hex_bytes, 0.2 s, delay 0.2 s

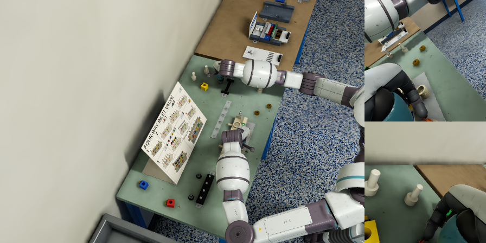R 92 1754 1532, 0 100 4, -13 -4 99, 0, tips 25 43 132, 28 69 135, 9 56 79. L 180 1722 1059, -1 100 3, -39 2 -92, 0, tips 24 -43 133, 27 -69 135, 9 -55 84. Base. Camera 1772, -6 82 58, 100 7 0

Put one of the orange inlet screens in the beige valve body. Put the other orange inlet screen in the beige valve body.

800800800800800800FEF8008008008008008008008008008027FF820800800800FFF800800800800800800800800800800800800
